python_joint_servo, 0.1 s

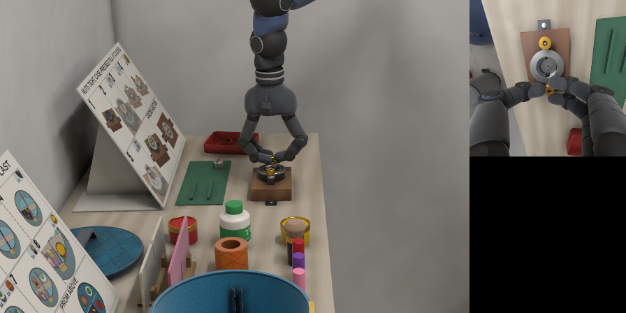R joints 109 52 -114 108 -78 8 146, 724 -360 853, 0 0 -100, 100 -3 0, 3, tips 0 -15 158, 15 10 159, -15 11 160. Torso joints 585. Base. Camera 496 1182 1459, 19 -92 -36, -98 -18 -5
arm.servo_j([1.907, 0.907, -1.998, 1.886, -1.362, 0.141, 2.555])
arm.gripper.move(0.003)
arm.move_thumb(0.000, -0.015, 0.158)
arm.move_index(0.015, 0.010, 0.159)
arm.move_middle(-0.015, 0.011, 0.160)
torso.move(0.585)
base.move(0.000, 0.000, 0.000)

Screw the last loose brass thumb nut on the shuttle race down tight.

arm.servo_j([1.904, 0.907, -1.993, 1.883, -1.364, 0.143, 2.834])
arm.gripper.move(0.000)
arm.move_thumb(0.000, -0.013, 0.158)
arm.move_index(0.015, 0.008, 0.159)
arm.move_middle(-0.015, 0.009, 0.159)
